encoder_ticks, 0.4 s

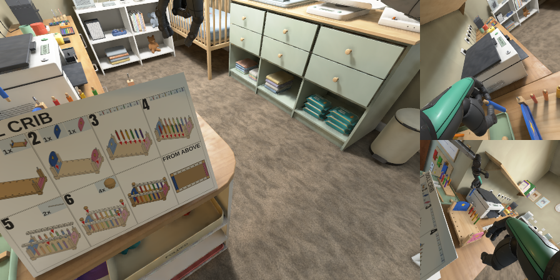R joints 114 -1 -81 45 122 -59 -35, 603 179 324, 5 28 -96, 20 94 29, 34, tips 15 22 124, 24 71 125, 6 71 125, -10 40 66, -21 39 60. L joints -10 115 11 66 91 -60 43, 517 687 245, 0 1 -100, -59 -81 -1, 2, tips 17 -34 106, 18 -58 108, 7 -45 63, -10 -43 56, -22 -42 51. Torso joints 191. Base. Head 11 34. Camera 169 18 459, 69 16 -71, 19 -98 -4
3344,2040,1123,2558,3440,1375,1650,34,15,22,124,24,71,125,6,71,125,-10,40,66,-21,39,60,1932,3352,2173,2795,3080,1369,2539,2,17,-34,106,18,-58,108,7,-45,63,-10,-43,56,-22,-42,51,191,0,0,2048,2178,2439

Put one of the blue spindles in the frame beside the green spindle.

3344,2040,1123,2559,3440,1376,1649,34,15,22,124,24,71,125,6,71,125,-10,40,66,-21,39,60,1762,3462,2292,2756,3176,1416,2516,0,18,-38,104,19,-52,105,7,-45,63,-10,-42,56,-21,-41,51,191,0,0,2048,2177,2439
